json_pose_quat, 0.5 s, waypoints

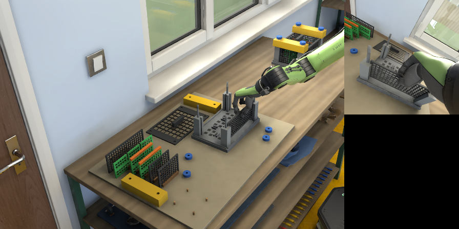R 483 -506 117, 15 -9 -98, 2 -100 9, 0, tips 15 39 124, 24 54 125, 5 54 125, -10 43 56. Base. Camera 1680 199 1037, -62 -56 -55, -64 77 -6
{"arm": {"position": [0.483, -0.506, 0.117], "rotation": [0.045, 0.996, 0.012, 0.075], "gripper": 0.000, "thumb": [0.015, 0.039, 0.124], "index": [0.024, 0.054, 0.125], "middle": [0.005, 0.054, 0.125], "ring": [-0.010, 0.043, 0.056]}, "base": [0.000, 0.000, 0.000]}

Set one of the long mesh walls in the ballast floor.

{"arm": {"position": [0.484, -0.506, 0.105], "rotation": [0.046, 0.996, 0.012, 0.075], "thumb": [0.016, 0.052, 0.120], "index": [0.022, 0.046, 0.122], "middle": [0.006, 0.049, 0.123]}}
